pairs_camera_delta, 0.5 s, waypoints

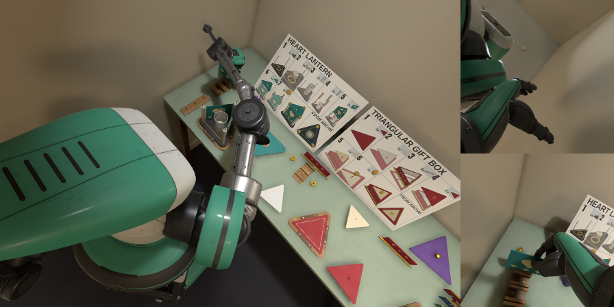R -1 -390 1044, -19 19 96, 84 -47 26, 0, tips 15 42 124, 17 54 125, 6 44 66, -10 40 59, -21 40 53. L -486 -67 743, -46 -84 -29, -68 12 73, 96, tips 15 12 123, 21 -106 124, 4 -106 125, -13 -107 122, -28 -104 102. Base. Camera 945, 10 -38 -92

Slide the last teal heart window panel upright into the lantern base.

R: position x=-12 y=+12 z=-51 rotation rx=-1.0 ry=+1.7 rz=-0.1 thumb thumb_x=+2 thumb_y=+11 thumb_z=-4 index index_x=+1 index_y=-11 index_z=-4 middle middle_x=+0 middle_y=+0 middle_z=-3 ring ring_x=-1 ring_y=+1 ring_z=-2 little little_x=+0 little_y=+1 little_z=-1 | L: position x=+0 y=+0 z=+0 thumb thumb_x=+0 thumb_y=+0 thumb_z=+0 | base forward=+0 left=+0 turn_left=+0.0
